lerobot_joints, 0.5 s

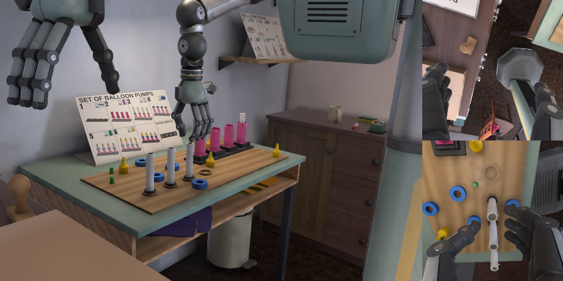R joints 92 32 -112 114 -70 -7 0, 436 -137 145, -1 0 -100, -99 17 1, 36, tips 0 -28 144, 23 25 147, 0 26 147, -23 25 146. L joints 156 74 -146 142 -84 16 -120, 333 354 323, 0 0 -100, 0 -100 0, 126, tips 0 76 145, 23 -74 147, 0 -74 147, -23 -74 147. Torso joints 715. Base. Camera -74 724 398, 44 -86 -26, -88 -47 5
{"right_j1.pos": 91.5, "right_j2.pos": 32.1, "right_j3.pos": -112.0, "right_j4.pos": 113.7, "right_j5.pos": -70.1, "right_j6.pos": -7.0, "right_j7.pos": -0.4, "right_grip.pos": 29, "right_thumb_x.pos": 0.0, "right_thumb_y.pos": -27.6, "right_thumb_z.pos": 144.5, "right_index_x.pos": 23.0, "right_index_y.pos": 25.5, "right_index_z.pos": 146.6, "right_middle_x.pos": 0.0, "right_middle_y.pos": 26.1, "right_middle_z.pos": 146.9, "right_ring_x.pos": -23.0, "right_ring_y.pos": 25.4, "right_ring_z.pos": 146.2, "left_j1.pos": 156.3, "left_j2.pos": 74.0, "left_j3.pos": -146.2, "left_j4.pos": 141.5, "left_j5.pos": -84.0, "left_j6.pos": 16.0, "left_j7.pos": -119.8, "left_grip.pos": 100, "left_thumb_x.pos": 0.0, "left_thumb_y.pos": 75.7, "left_thumb_z.pos": 144.9, "left_index_x.pos": 23.0, "left_index_y.pos": -74.1, "left_index_z.pos": 146.5, "left_middle_x.pos": 0.0, "left_middle_y.pos": -74.1, "left_middle_z.pos": 146.5, "left_ring_x.pos": -23.0, "left_ring_y.pos": -74.1, "left_ring_z.pos": 146.5, "t1.pos": 714.5, "forward.pos": 0.0, "left.pos": 0.0, "turn_left.pos": 0.0}

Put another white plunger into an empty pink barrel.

{"right_j1.pos": 90.7, "right_j2.pos": 32.1, "right_j3.pos": -112.5, "right_j4.pos": 113.3, "right_j5.pos": -69.3, "right_j6.pos": -8.3, "right_j7.pos": -0.8, "right_grip.pos": 22, "right_thumb_x.pos": 0.0, "right_thumb_y.pos": -23.6, "right_thumb_z.pos": 145.4, "right_index_x.pos": 23.0, "right_index_y.pos": 20.5, "right_index_z.pos": 146.6, "right_middle_x.pos": 0.0, "right_middle_y.pos": 20.1, "right_middle_z.pos": 146.9, "right_ring_x.pos": -23.0, "right_ring_y.pos": 21.4, "right_ring_z.pos": 147.2, "left_j1.pos": 156.2, "left_j2.pos": 74.0, "left_j3.pos": -146.2, "left_j4.pos": 141.5, "left_j5.pos": -83.9, "left_j6.pos": 16.1, "left_j7.pos": -119.8, "left_grip.pos": 100, "left_thumb_x.pos": 0.0, "left_thumb_y.pos": 75.7, "left_thumb_z.pos": 144.9, "left_index_x.pos": 23.0, "left_index_y.pos": -74.1, "left_index_z.pos": 146.5, "left_middle_x.pos": 0.0, "left_middle_y.pos": -74.1, "left_middle_z.pos": 146.5, "left_ring_x.pos": -23.0, "left_ring_y.pos": -74.1, "left_ring_z.pos": 146.5, "t1.pos": 714.5, "forward.pos": 0.0, "left.pos": 0.0, "turn_left.pos": 0.0}
